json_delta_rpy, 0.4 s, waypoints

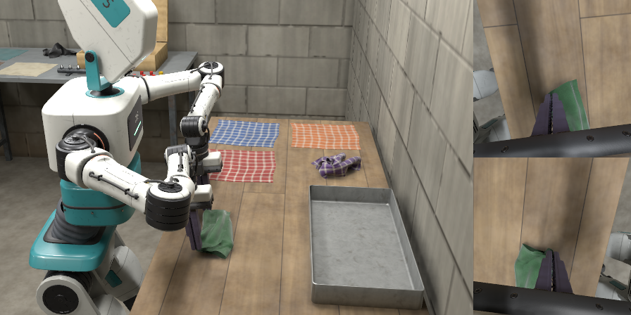R 313 -146 39, 14 -1 -99, -99 9 -14, 3. L 329 72 37, 14 -1 -99, 99 -9 14, 3. Base. Camera 432 -1441 876, -1 91 -41, 100 1 0

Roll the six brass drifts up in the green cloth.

{"right": {"position": {"x": -4.4, "y": -0.5, "z": -9.4}, "grip": 0.05}, "left": {"position": {"x": -1.4, "y": 0.1, "z": -7.6}, "grip": 0.05}, "base": {"forward": -0.1, "left": 0.0, "turn_left": 0.0}}
